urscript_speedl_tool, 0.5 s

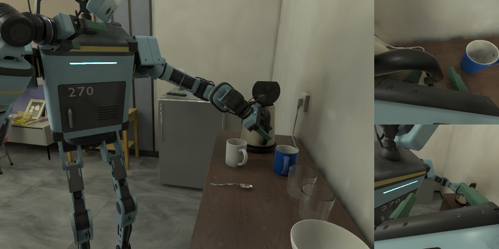R -287 -27 732, 44 7 89, 84 -38 -38, 110. L 345 324 925, 77 64 -3, -31 32 -90, 58. Camera 440, 1 30 95, 100 -2 0

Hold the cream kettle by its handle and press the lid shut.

speedl(in_tool([0.000, 0.000, 0.000, 0.00, 0.00, 0.00]), a=5) # right
rq_move(0) # right
speedl(in_tool([0.001, 0.000, 0.001, 0.00, 0.00, 0.00]), a=5) # left
rq_move(232) # left
